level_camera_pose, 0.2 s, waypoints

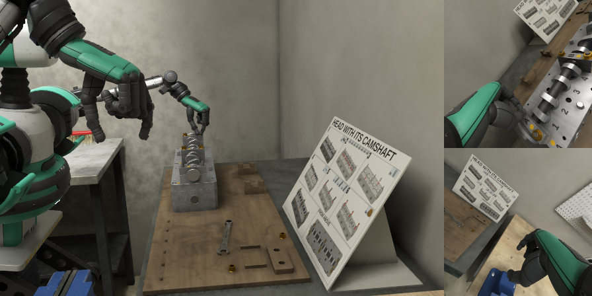R -151 126 588, 0 100 0, 100 0 7, 30, tips 15 16 125, 15 78 126, 6 44 74, -10 40 66, -22 39 59. L -97 333 1499, 3 100 -2, -95 4 32, 0, tips 21 -41 123, 17 -53 124, 6 -44 66, -10 -41 58, -21 -40 53. Base. Camera 1341, -1 26 97, 100 5 0
R462531397500600500600500507030t500500500i500500500m500500500r500500500l500500500 L476583625503600498405504532000t500500500i500500500m500500500r500500500l500500500 B500500500

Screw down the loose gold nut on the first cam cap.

L476583626503600496430505572000t495494497i501509497m500500498r500499499l500500499
